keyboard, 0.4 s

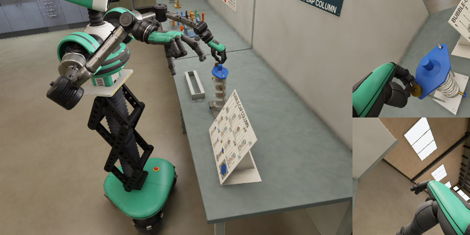R -3 343 752, 38 85 -37, 81 -50 -31, 96, tips 15 -10 123, 24 103 125, 6 103 125, -10 40 66, -22 39 59. L 177 662 1429, 1 100 0, -90 1 44, 0, tips 5 -53 115, 24 -61 125, 6 -58 124, -10 -43 56, -22 -42 51. Base. Camera 1740, -6 58 81, 99 11 0

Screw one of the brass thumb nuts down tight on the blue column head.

L> d1 r1 w1 e33 thumb -2 16 8 index 2 -8 4 middle 1 -7 5
